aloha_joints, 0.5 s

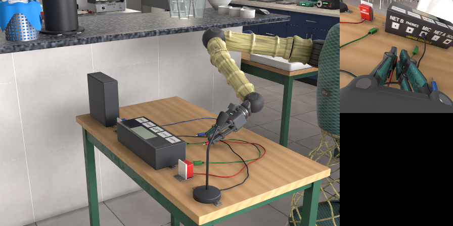R joints 100 29 64 123 20 73 107, 752 41 45, 87 17 -47, 19 -98 -1, 10. Torso joints 525. Base. Camera 1418 1517 731, -30 -89 -34, -95 32 -1
[1.747, 0.498, 1.117, 2.144, 0.345, 1.275, 1.876, 0.09, 0.525, 0.000, 0.000, 0.000]

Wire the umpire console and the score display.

[1.893, 0.630, 1.127, 2.098, 0.654, 1.063, 1.642, 0.00, 0.525, 0.000, 0.000, 0.000]
